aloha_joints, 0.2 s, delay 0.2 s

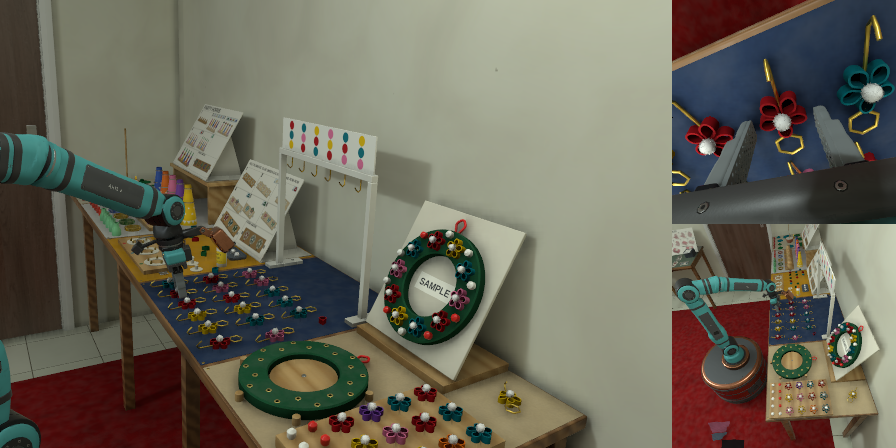R joints -28 -8 124 -7 56 40, 517 221 20, 17 -2 -99, 14 99 0, 56. Base. Camera 91 -1139 601, 54 80 -26, 84 -54 6
[-0.493, -0.144, 2.164, -0.116, 0.983, 0.691, 0.51, 0.000, 0.000, 0.000]

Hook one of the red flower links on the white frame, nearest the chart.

[-0.493, -0.140, 2.170, -0.118, 0.971, 0.694, 0.51, 0.000, 0.000, 0.000]
